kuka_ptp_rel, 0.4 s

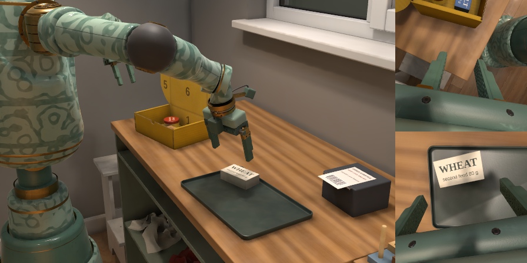R joints 97 73 -118 110 90 -60 45, 444 -378 110, 26 8 -96, 24 -97 -1, 110. L joints 53 71 -59 117 113 -80 -16, 400 265 161, 8 -42 -91, -98 -19 0, 43. Torso joints 382. Base. Camera -186 -1369 605, 44 83 -35, 88 -48 -3

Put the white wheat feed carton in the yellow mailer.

R: PTP_REL {A1 -4.13, A2 -5.40, A3 0.02, A4 -5.87, A5 -2.32, A6 4.58, A7 1.33}
L: PTP_REL {A1 0.05, A2 -0.10, A3 -0.02, A4 -0.10, A5 0.02, A6 -0.08, A7 0.03}
